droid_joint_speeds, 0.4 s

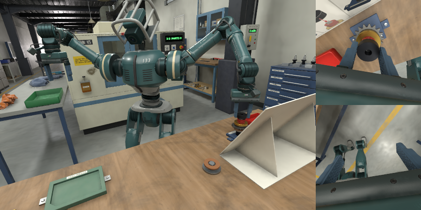R joints -17 132 35 106 -49 89 -144, 382 -291 323, 0 0 -100, 0 -100 0, 110. L joints 19 132 -57 114 -58 51 166, 218 553 119, -2 0 -100, 2 -100 0, 43. Torso joints 406. Base. Camera 992 395 456, -89 -29 -36, -29 96 -6

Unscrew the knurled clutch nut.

[0.00, 0.00, 0.00, 0.00, 0.00, 0.00, 0.00, 0.00, 0.06, -0.02, -0.02, 0.01, -0.05, 0.03, -0.26, 0.48, 0.000, 0.000, 0.000, 0.000]
